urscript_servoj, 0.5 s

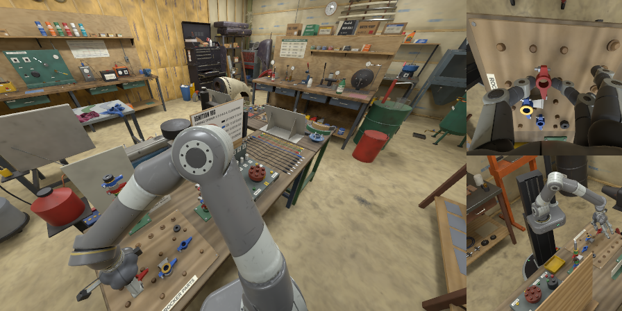R joints -10 31 52 119 -50 53 48, 338 374 65, 3 1 -100, 92 39 3, 27, tips 0 -28 176, 30 96 176, 0 23 178, -30 101 174. Torso joints 696. Camera 20 122 770, 73 -33 -60, -41 -91 0
servoj([-0.1751, 0.5363, 0.9102, 2.0825, -0.8811, 0.9193, 0.8365])
rq_move(210)
set_thumb([0.000, -0.028, 0.176])
set_index([0.030, 0.096, 0.176])
set_middle([0.000, 0.023, 0.178])
set_ring([-0.030, 0.101, 0.174])
set_torso([0.696])

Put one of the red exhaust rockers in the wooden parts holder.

servoj([-0.2027, 0.5499, 0.8943, 2.0803, -0.8935, 0.9042, 0.8672])
rq_move(235)
set_thumb([0.000, -0.020, 0.174])
set_middle([0.000, 0.012, 0.174])
set_ring([-0.030, 0.107, 0.170])
